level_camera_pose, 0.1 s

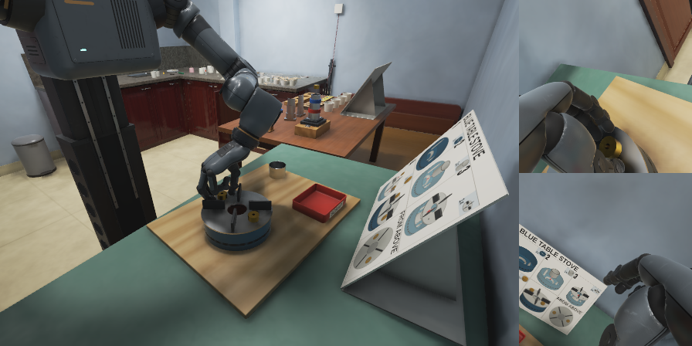R 70 -133 502, 0 100 0, 83 0 -56, 96, tips 17 -13 122, 29 106 123, 6 107 125, -18 107 121. L -96 340 531, 0 100 1, 90 0 43, 33, tips 17 -22 123, 26 -71 124, 6 -72 124, -13 -40 67. Camera 424, 0 47 88, 100 1 0
R517467376500600500583500444096t500500500i500500500m500500500r500500500 L476585383500600501590500543033t500500500i500500500m500500500r500500500

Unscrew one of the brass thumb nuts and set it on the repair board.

L476585383500600500590500543026t500495500i500504500m500504500
